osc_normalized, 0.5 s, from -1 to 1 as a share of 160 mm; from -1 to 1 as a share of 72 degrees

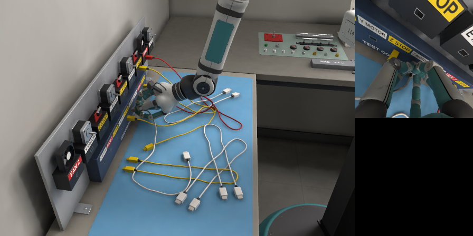R 729 -231 57, 82 -30 -49, -47 -84 -27, 9, tips 0 -10 142, 4 -1 140, 8 9 144, -3 16 144, -12 -11 145. Camera 723 708 688, -10 -80 -59, -99 14 -1

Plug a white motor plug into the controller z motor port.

[-0.021, 0.007, 0.021, -0.023, -0.083, 0.001, 0.56, 0.000, -0.143, 0.037, 0.171, -0.056, 0.056, 0.106, 0.146, 0.061, -0.098, 0.142, 0.060, -0.175, -0.065, 0.066]
